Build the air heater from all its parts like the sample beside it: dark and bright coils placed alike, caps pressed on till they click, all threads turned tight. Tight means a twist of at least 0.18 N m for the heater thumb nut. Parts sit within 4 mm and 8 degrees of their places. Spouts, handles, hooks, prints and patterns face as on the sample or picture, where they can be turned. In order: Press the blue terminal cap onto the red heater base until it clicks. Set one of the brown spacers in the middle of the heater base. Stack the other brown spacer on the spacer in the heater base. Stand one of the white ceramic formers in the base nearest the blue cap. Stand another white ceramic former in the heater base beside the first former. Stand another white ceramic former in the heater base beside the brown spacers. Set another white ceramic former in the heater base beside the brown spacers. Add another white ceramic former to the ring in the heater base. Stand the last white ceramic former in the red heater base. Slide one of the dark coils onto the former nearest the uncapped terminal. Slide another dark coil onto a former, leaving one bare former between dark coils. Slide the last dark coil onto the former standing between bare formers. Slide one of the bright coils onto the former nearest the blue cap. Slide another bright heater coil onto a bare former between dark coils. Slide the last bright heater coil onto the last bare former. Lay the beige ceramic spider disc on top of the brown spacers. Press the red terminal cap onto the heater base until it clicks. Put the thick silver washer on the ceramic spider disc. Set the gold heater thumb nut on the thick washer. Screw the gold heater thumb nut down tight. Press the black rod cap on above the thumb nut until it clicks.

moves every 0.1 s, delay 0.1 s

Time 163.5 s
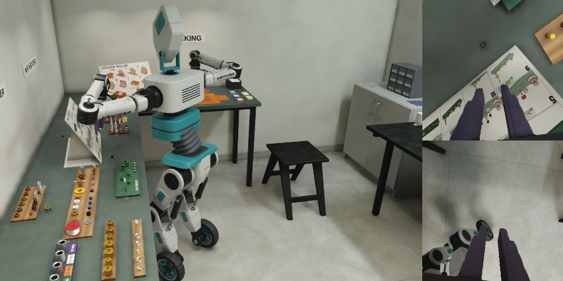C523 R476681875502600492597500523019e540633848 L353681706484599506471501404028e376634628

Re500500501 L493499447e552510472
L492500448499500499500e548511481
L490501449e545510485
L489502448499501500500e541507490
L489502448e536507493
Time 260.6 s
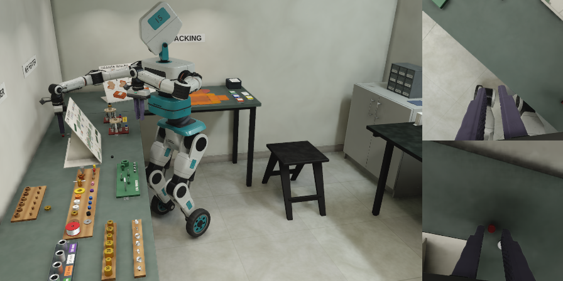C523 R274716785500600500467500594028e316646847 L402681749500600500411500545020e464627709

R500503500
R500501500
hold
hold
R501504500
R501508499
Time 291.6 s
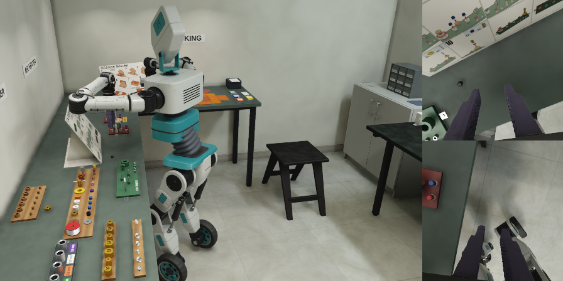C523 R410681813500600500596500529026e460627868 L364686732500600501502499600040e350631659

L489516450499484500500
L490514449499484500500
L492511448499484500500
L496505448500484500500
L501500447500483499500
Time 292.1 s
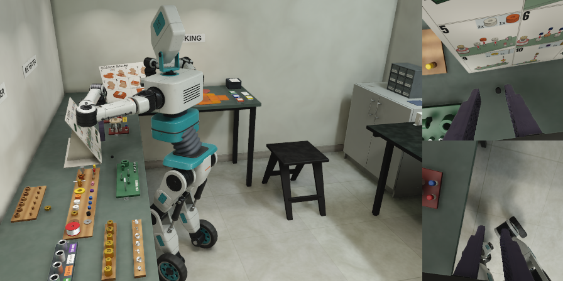C523 R410681813500600500596500529026e460627868 L358695701500600500468499595040e375635625

L505495447499483499500
L507491448499484500500e556500472
L503491448499484500500e554503478
L498494447500483499500e549503485
L492498447500483499500e542502491
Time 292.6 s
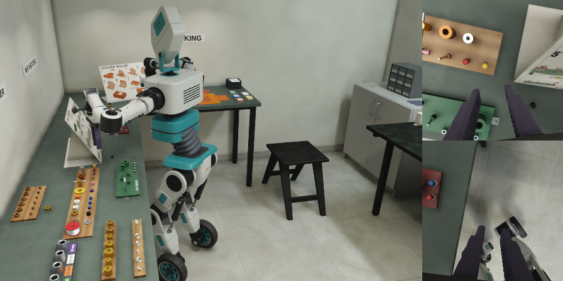C523 R410681813500600500596500529026e460627868 L360691672500600501440499580040e406635611

L487501448499484500500e532500494
L484503449498484500500e522500497
L482504449499484500500e515499498
L481504449499484501500e510500499
L481504450499484501500e504500500
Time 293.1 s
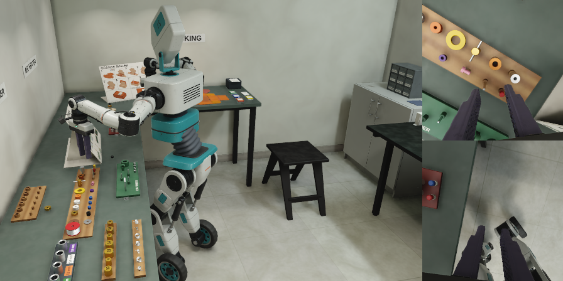C523 R410681813500600500596500529026e460627868 L353692646501600502420500560040e417635609

L481504450499485500500e499499500
L481504450499485500500e495498500
L481504450498484501500e491500500
L481504450498484501500
L480504450499484500500
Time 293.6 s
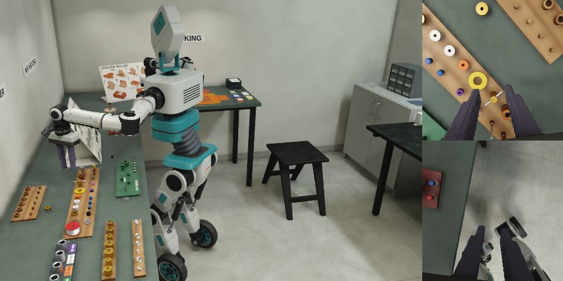C523 R410681813500600500596500529026e460627868 L342695615500600501404500530040e415635609

L480504450499485500500
L480507451499485501500
L481511454498486501500
L485520465498489501500
Re500499500 L490530478499493501500e484506504
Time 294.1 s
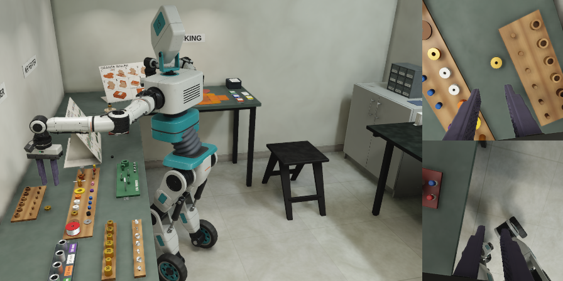C523 R410681813500600500596500529026e460627868 L333698590500600501400500504040e405634611

L494535489499497501500
L496534497499499501500
L499526499
L499516500
L499508500
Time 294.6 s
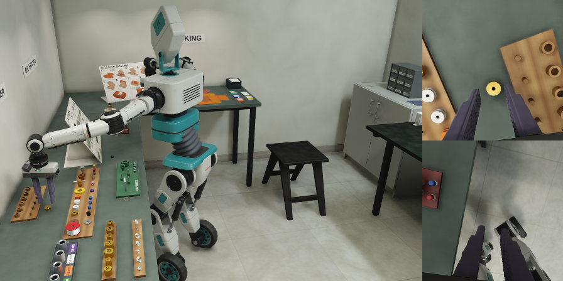C523 R410681813500600500596500529026e460627868 L330715584500600500400500497040e399636612

L499503501
L500501501
hold
hold
hold
L500504500
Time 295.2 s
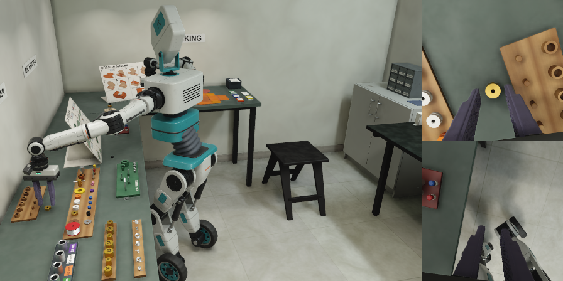C523 R410681813500600500596500529026e460627868 L330717584500600500400500497040e399636613

L499509500500500499500
L499510500
L500510500
L500507500
L500504500
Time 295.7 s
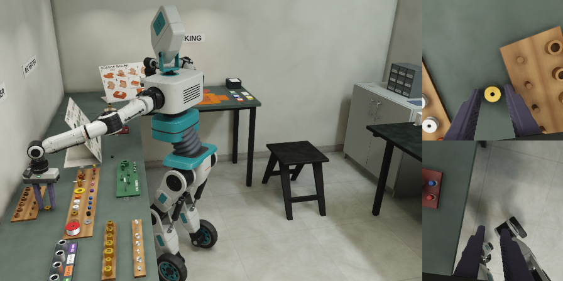C523 R410681813500600500596500529026e460627868 L330721584501600500400501497040e397636613

hold
hold
L500500500500500500479
hold
hold
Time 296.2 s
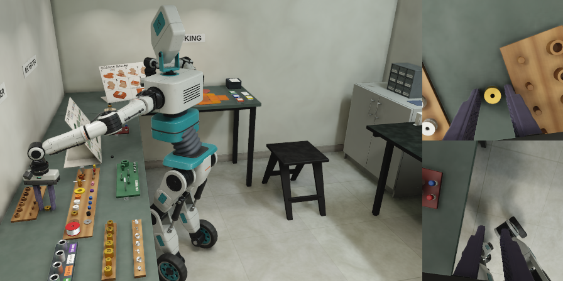C523 R410681813500600500596500529026e460627868 L330722584500600500400500497039e396636613

hold
hold
hold
L500493500500500500493
L500485500500500500504
L500473500
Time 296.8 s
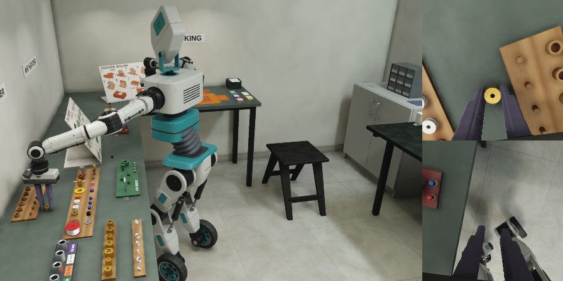C523 R410681813500600500596500529026e460627868 L330720584500600500400500497025e397636613

L500463500
L501456500e506499497
L501454502500499500500e504501499
L501455508500497500500
L504458516500494500500
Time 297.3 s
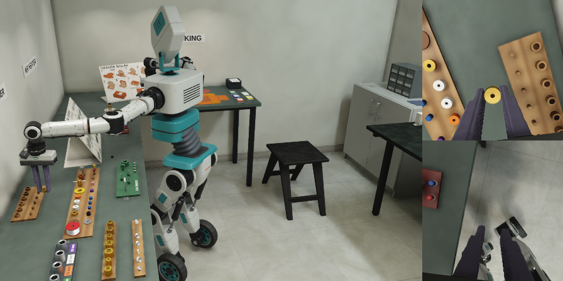C523 R410681813500600500596500529026e460627868 L330698585500600500400500496025e400635612

L509471530500489499500
L512485543500484499500
L513494548501482500500
L513497550501481500500e516504496
L513498550501481500500e511501499
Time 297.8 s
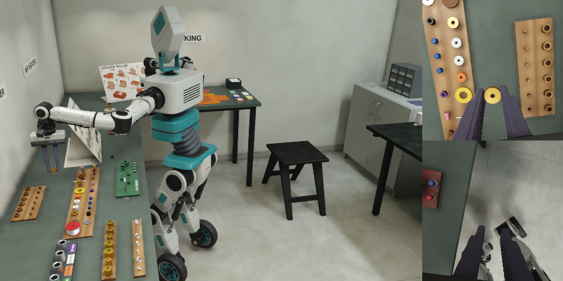C523 R410681813500600500596500529026e460627868 L336687604500600499405499470025e409634610

L513498550502482500500e510495499
L514499551502482499500
L514499551501481499500
L513498551501481500500
L513498551502482500500
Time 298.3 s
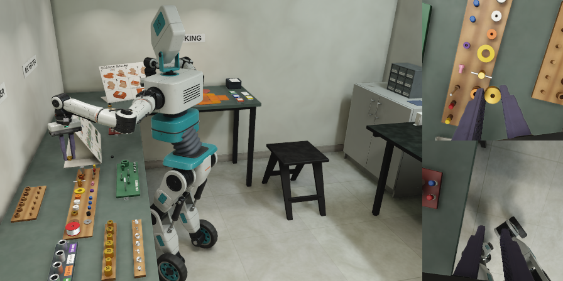C523 R410681813500600500596500529026e460627868 L343685632500600498421499438025e413633609

L513499550502482500500e488503502
L513499550501481499500
L513498550501481499500
L514498550501482500500
L514498550501482500500
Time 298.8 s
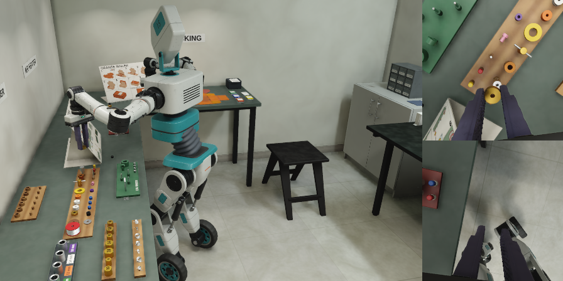C523 R410681813500600500596500529026e460627868 L351684662500600499450499413025e404633611

L513498550501481499500
L511498549501481499500
L509498549501481500500
L508498550501481500500
L507498550501482500500
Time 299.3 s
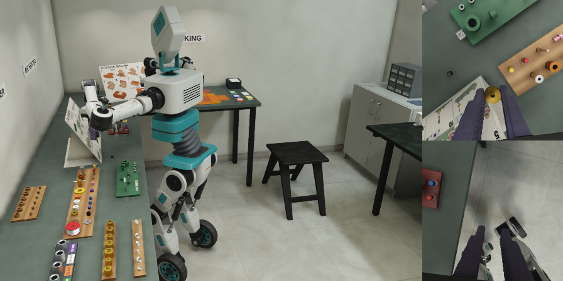C523 R410681813500600500596500529026e460627868 L357683686500600499481499402025e387633618

Re500501500 L504497550501482500500e454498536
L502497550501481500500
L500497550501481500500
L498498550500481500500
L497498550500481500500
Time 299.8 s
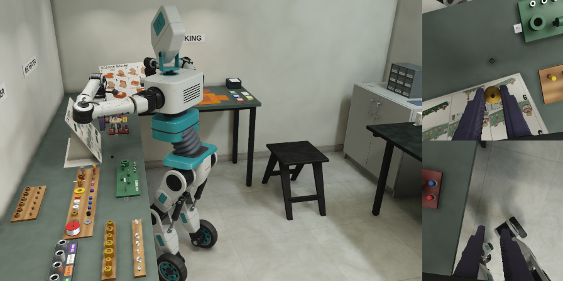C523 R410681813500600500596500529026e460627868 L358681717500600499519499402025e357633645

L496498550501481500500
L495497550501482501500e480493548
L496497550501482500500e485490548
L496498550501481500500e489492547
L496498550501481501500e493490548
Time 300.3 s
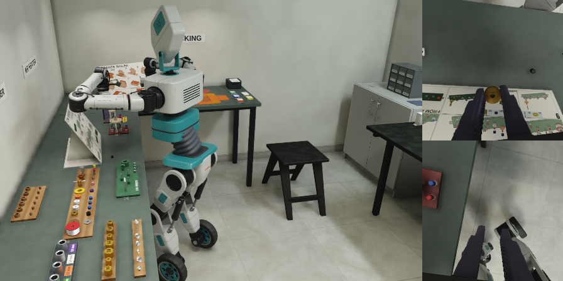C523 R410681813500600500596500529026e460627868 L356681742501600499549499413025e347630667

L496497550501482501500e496490546
L496497550501482500500e499493546
L495498551501482500500e503492548
L495498550501482501500e506494547
L495497550501482501500
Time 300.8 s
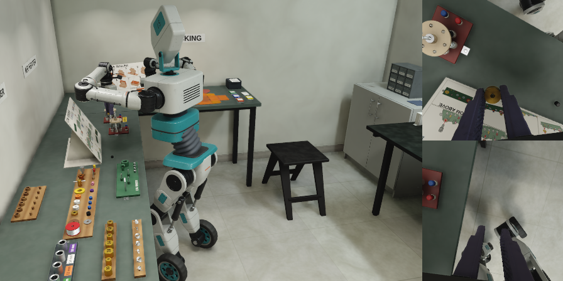C523 R410681813500600500596500529026e460627868 L354679770501600499576499436025e346625695

L495497550501482501500
L495498550501482501500
L495498550501482501500
L495497547501483500500
L496499541501485500500
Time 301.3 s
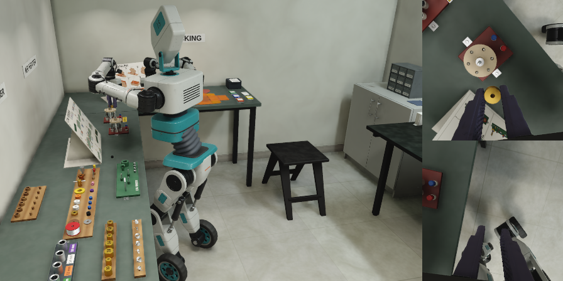C523 R410681813500600500596500529026e460627868 L352678798501600499594499466025e355623722

L497504526501490501500
L498508511
L498507502
L499503500501500500500
hold
